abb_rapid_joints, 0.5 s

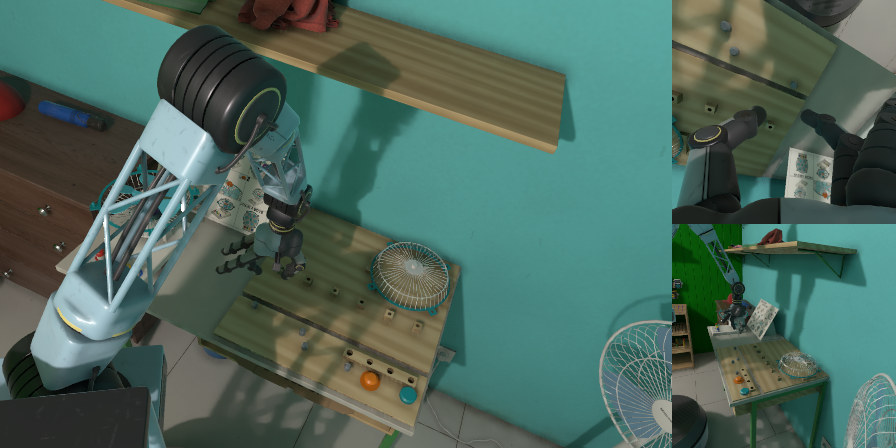R joints 63 30 21 124 -11 29 -113, 440 -352 184, 4 8 -100, 20 98 8, 47, tips 0 -36 176, 30 124 157, 0 34 178, -30 123 159. Torso joints 568. Camera -314 -244 1151, 67 -22 -71, -18 -97 14
MoveAbsJ [63.2,29.7,21.1,124.4,-10.9,29.4,-113.4], vmax, fine, tool0;
g_MoveTo 46.6;
Set_thumb [0.0,-36.3,175.8];
Set_index [30.3,124.5,157.2];
Set_middle [0.0,33.5,177.6];
Set_ring [-30.3,123.1,158.5];
Set_torso [568.3];

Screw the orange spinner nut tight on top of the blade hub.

MoveAbsJ [74.7,35.4,16.2,121.9,-14.5,26.2,-121.2], vmax, fine, tool0;
g_MoveTo 46.7;
Set_thumb [0.0,-36.0,175.7];
Set_index [30.3,124.2,157.6];
Set_middle [0.0,33.6,177.5];
Set_ring [-30.3,125.8,155.9];
